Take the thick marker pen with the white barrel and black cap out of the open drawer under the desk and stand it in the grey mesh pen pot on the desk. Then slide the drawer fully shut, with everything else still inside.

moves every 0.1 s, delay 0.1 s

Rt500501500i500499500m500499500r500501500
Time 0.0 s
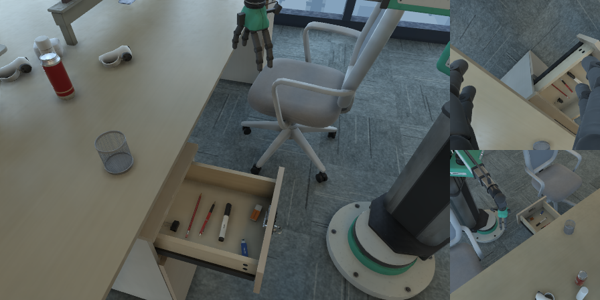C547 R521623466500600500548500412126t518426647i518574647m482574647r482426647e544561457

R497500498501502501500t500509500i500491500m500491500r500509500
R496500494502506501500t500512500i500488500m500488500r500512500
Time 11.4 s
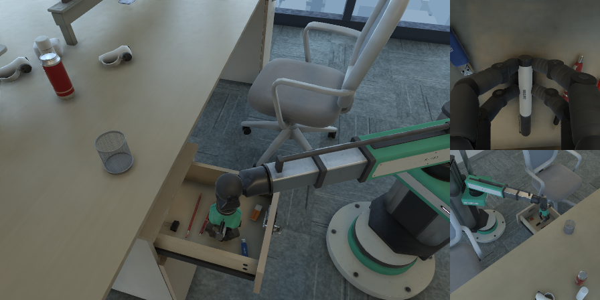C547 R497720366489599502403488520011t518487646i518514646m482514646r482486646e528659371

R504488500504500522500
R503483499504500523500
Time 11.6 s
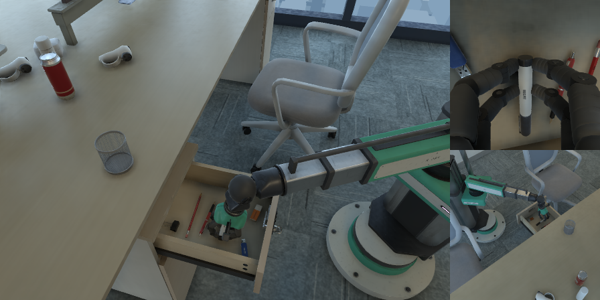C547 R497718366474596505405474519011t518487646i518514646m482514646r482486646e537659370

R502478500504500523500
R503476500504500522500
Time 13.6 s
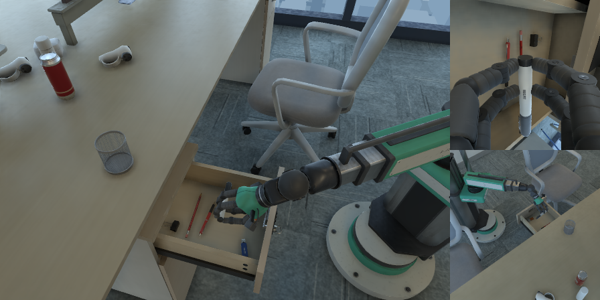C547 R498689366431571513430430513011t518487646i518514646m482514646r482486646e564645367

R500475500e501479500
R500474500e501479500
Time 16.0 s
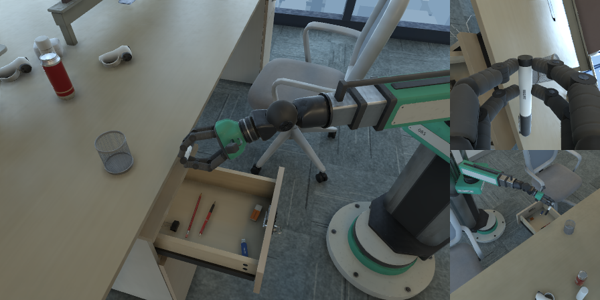C547 R475637375408536483460418542011t518487646i518514646m482514646r482486646e557615388

R477481510485498506500
R478482509485498505500
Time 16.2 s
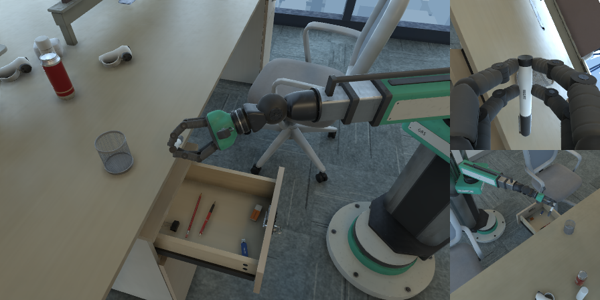C547 R469632378406527478465422552011t518487646i518514646m482514646r482486646e553615393

R477483509484498504500
R475483510482498503500
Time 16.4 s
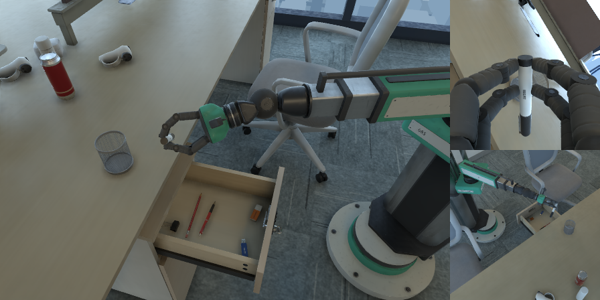C547 R464628380406521474467427560011t518487646i518514646m482514646r482486646e548615397

R471481509480497503500
R464479512476497502500
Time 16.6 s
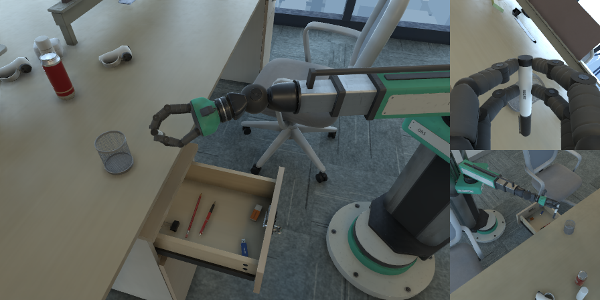C547 R458624382406515470467436569011t518487646i518514646m482514646r482486646e543615401

R458478517473498501500
R455481517471498498500
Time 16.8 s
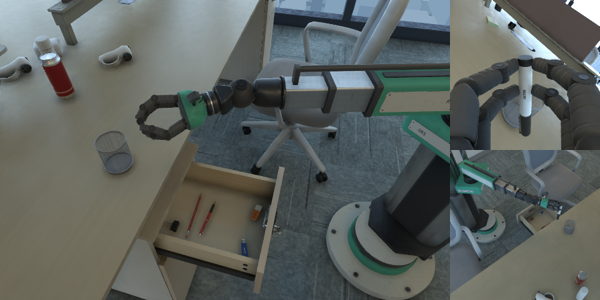C547 R450619385406507466467449580011t518487646i518514646m482514646r482486646e535615405

R455484516471498496500
R459489514475498495500
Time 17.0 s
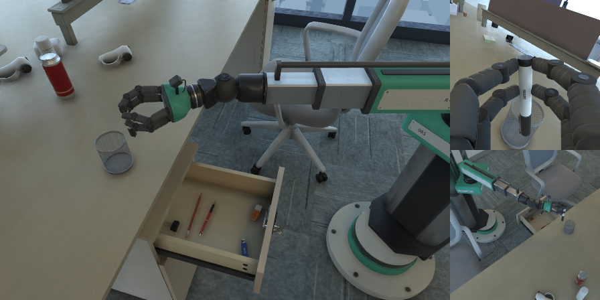C547 R440616389407501463465469588011t518487646i518514646m482514646r482486646e525615410

R464494513479499494500
R475496508485499495500
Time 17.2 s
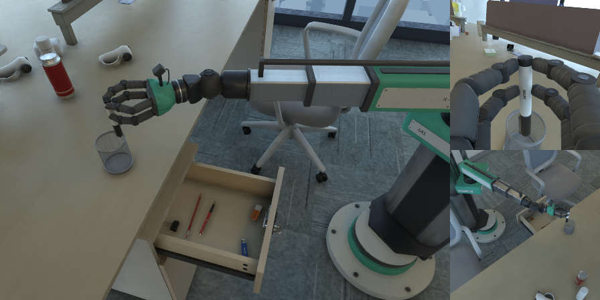C547 R431614393408498462463487592011t518487646i518514646m482514646r482486646e515615414

R485498506491500497500
R494500502496500498500
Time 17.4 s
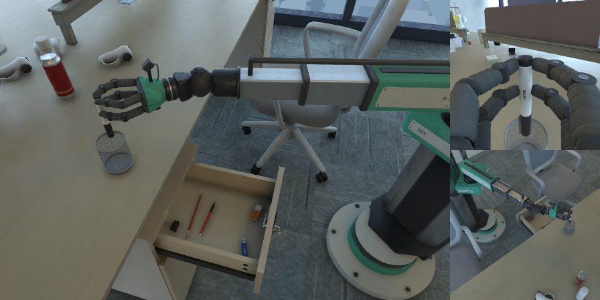C547 R426613394408497462462498592011t518487646i518514646m482514646r482486646e509615416

hold
hold
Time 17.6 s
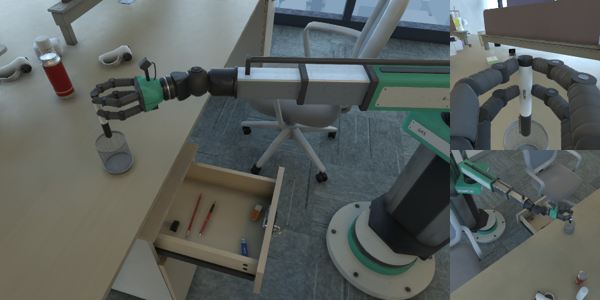C547 R425613395408497462462500592011t518487646i518514646m482514646r482486646e507615417

hold
R499504499501500498500t500514493
R497510498502500495500
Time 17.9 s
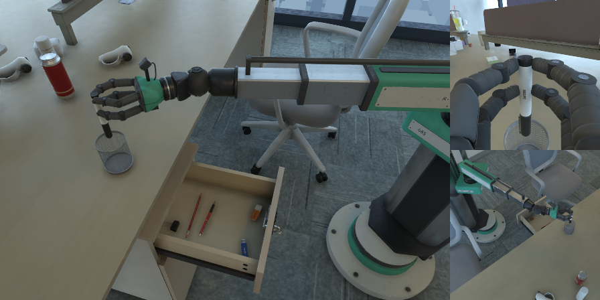C547 R425613395408497462462500592011t518487646i518514646m482514646r482486646e507615417

R494520497504500491500
R492528497506500487500
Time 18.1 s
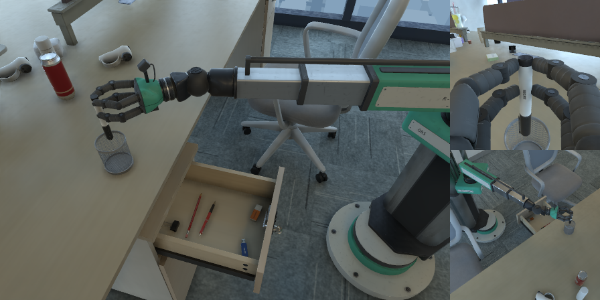C547 R425615394408500462462500592011t518488646i518515646m482514646r482487646e506615416

R491533496507500485500
R491532495506500485500
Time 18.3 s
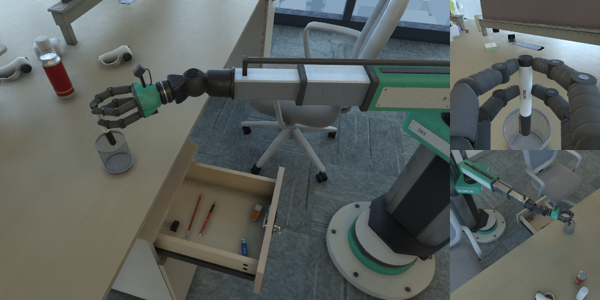C547 R423622393408511462462500592011t518488646i518515646m482514646r482487646e504615416

R492527497505501487500
R494521499505501490500
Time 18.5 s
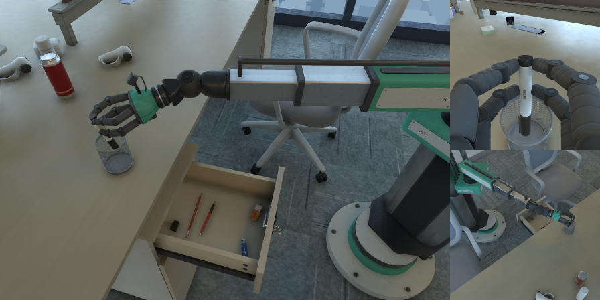C547 R421629392410522463462500592011t518488646i518515646m482514646r482487646e501615415

R496515499504500493500
R498510499502500495500
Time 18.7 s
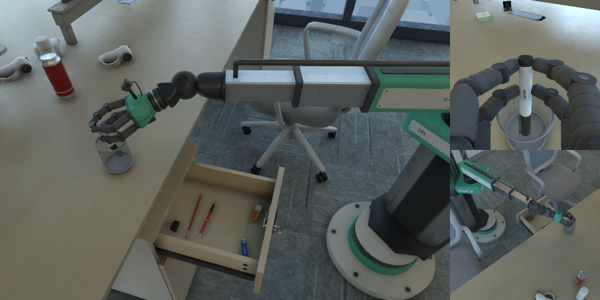C547 R419634392412531464462500593011t518488646i518515646m482514646r482487646e499615414

R499504499
hold
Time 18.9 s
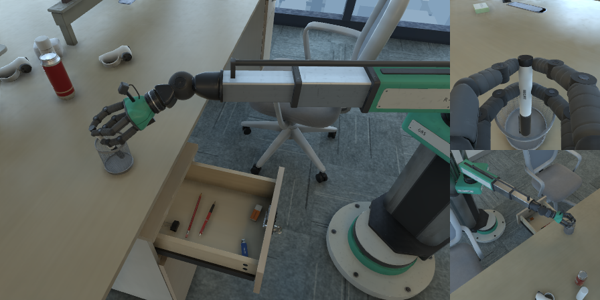C547 R419636392413534465462500593011t518488646i518515646m482514646r482487646e498615413

hold
R500500500t500510496i500485494m500487495r500513495
Rt500503499i500495499m500495499r500504499
Rt500499500i500501500m500501500r500499500
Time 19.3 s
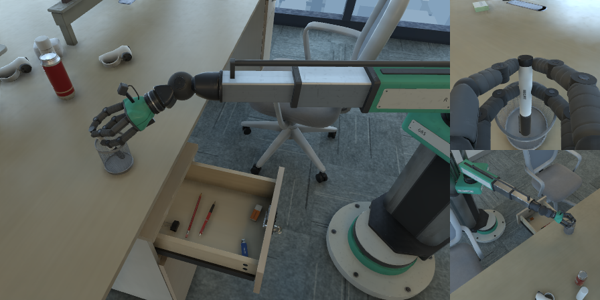C547 R419636392413535465462500593011t518487646i518515646m482514646r482486646e497615413

Rt500498500i500502500m500502500r500498500
Rt500497499i500503499m500503499r500497499
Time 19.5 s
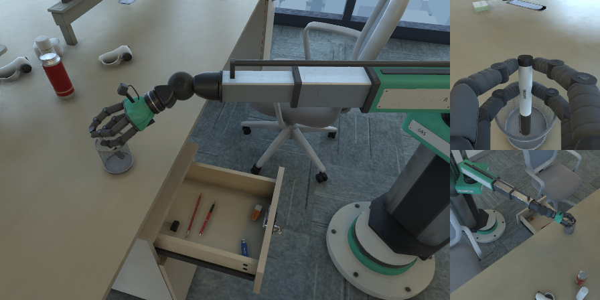C547 R419636392413535465462500593014t518486646i518516647m482515647r482485647e497615413

Rt500496500i500504500m500504500r500496500
Rt500494500i500505500m500505500r500495500
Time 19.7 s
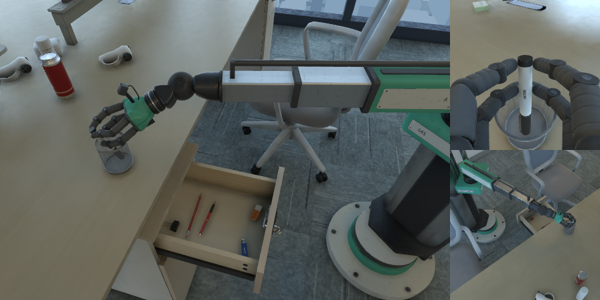C547 R419636392413535465462500593017t518484646i518518646m482517646r482483646e497615413

hold
Rr500497500
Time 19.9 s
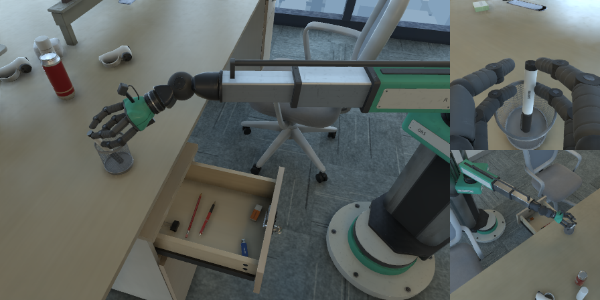C547 R419636392413535465462500593024t518480646i518521647m482520646r482480646e497615413

hold
Rm500501500
R502497501499500501500
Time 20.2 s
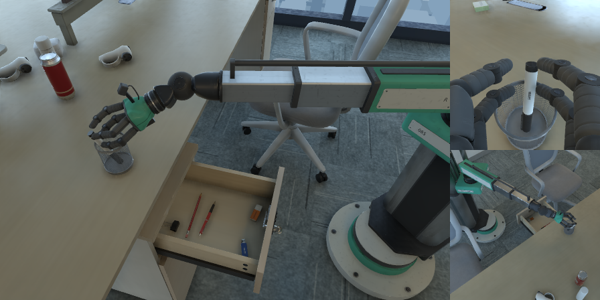C547 R419636392413535465462500593027t518479646i518522647m482521647r482479646e497615413

R505493501499500503500
R514489501498501505500
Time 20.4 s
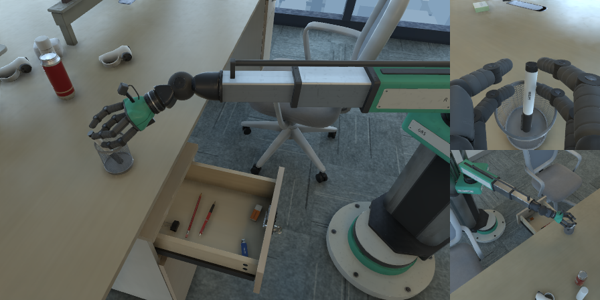C547 R419636392413534465462500593027t518479646i518522647m482522647r482478646e498615413

R525491504498504504500
R535499504500509500500
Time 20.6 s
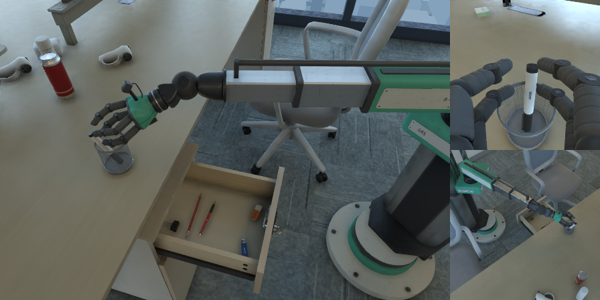C547 R422634392411530465463500593027t518479646i518522647m482522647r482478646e501615413

R541508499502512496500
R540513494502512493500
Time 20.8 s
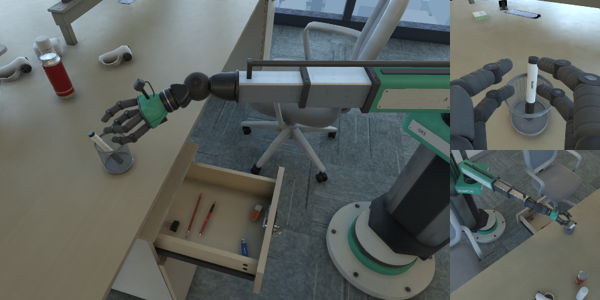C547 R429633393409530470469500595027t518479646i518522647m482522647r482478646e510615411

R536515494502512492500
R535517493502512491500
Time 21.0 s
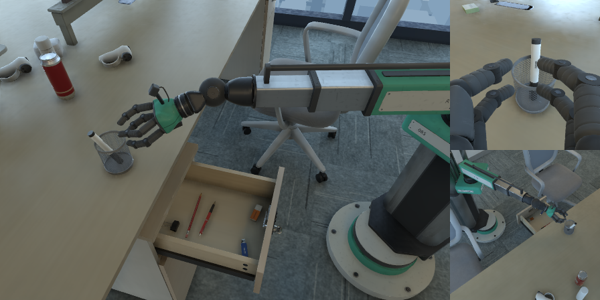C547 R439636392408534479478500598027t518479646i518522647m482522647r482478646e520615405

R537516487501511491500
R542518485501512490500
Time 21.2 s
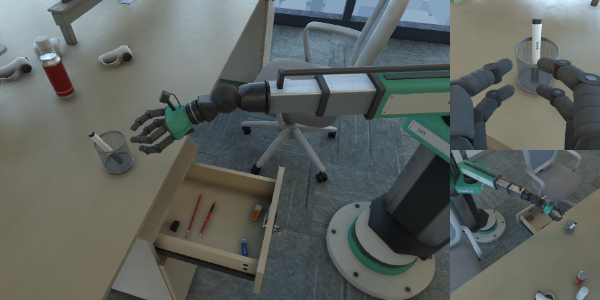C547 R446640391409540488487500599027t518479646i518522647m482522647r482478646e527615400

R547519482501512489500
R550519480500512489500
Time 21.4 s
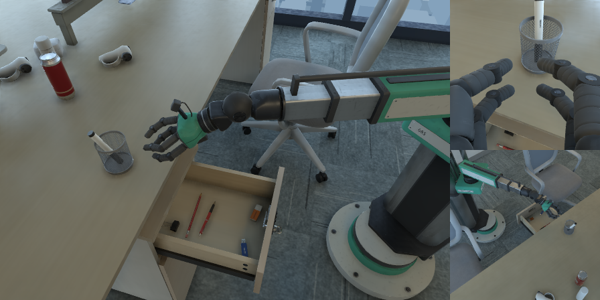C547 R456644387412547496495500600027t518479646i518522647m482522647r482478646e535615392

R551518477499511489500
R550515475499509491500
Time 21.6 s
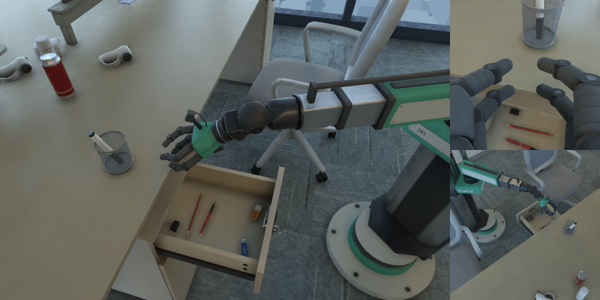C547 R467648382416554504504500600027t518479646i518522647m482522647r482478646e543615385

R549513474499508492500
R550512475499508492500
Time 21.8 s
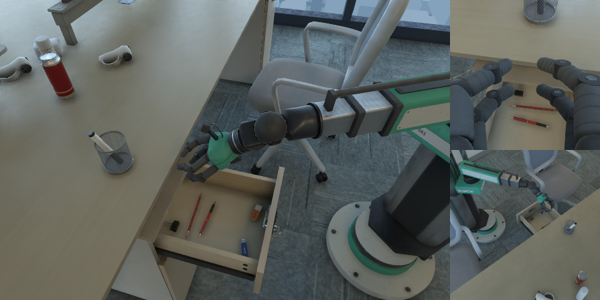C547 R478651377420559509511500599027t518479646i518522647m482522647r482478646e552615377

R550511474499507493500
R550509472499505494500
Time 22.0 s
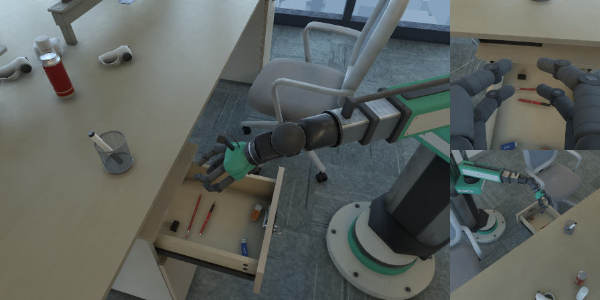C547 R489654371424564514518500598027t518479646i518522647m482522647r482478646e560615371

R549507471499504495500
R550507472499504495500
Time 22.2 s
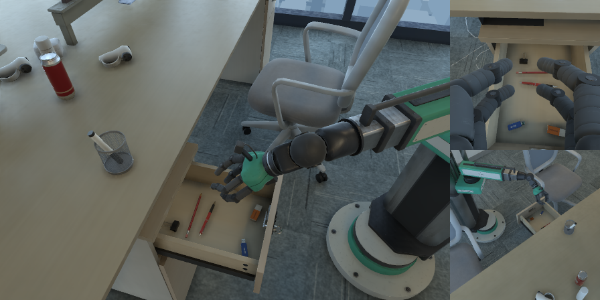C547 R500656365427567516522500598027t518479646i518522647m482522647r482478646e568615364

R549506471499503496500
R548504470499502497500
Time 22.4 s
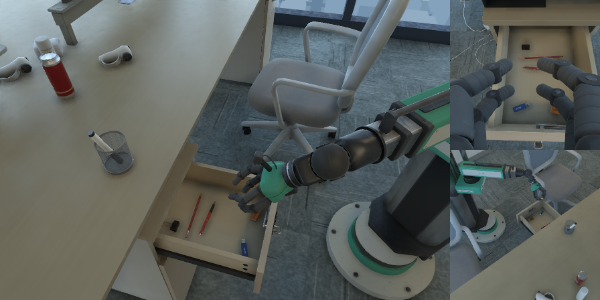C547 R512658358430569518525500597027t518479646i518522647m482522647r482478646e577615358

R546502470
R544502474500501498500
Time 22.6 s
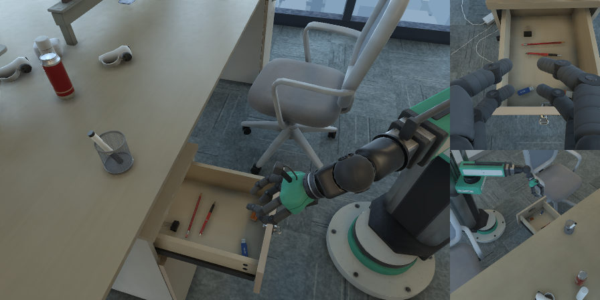C547 R522658351432571519527500596027t518479646i518522647m482522647r482478646e586615353

R538502478
R525501482
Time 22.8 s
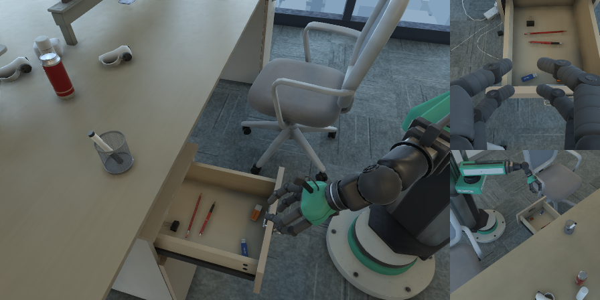C547 R532659345432571520528500596027t518479646i518522647m482522647r482478646e594615348

R513501488
R505501494
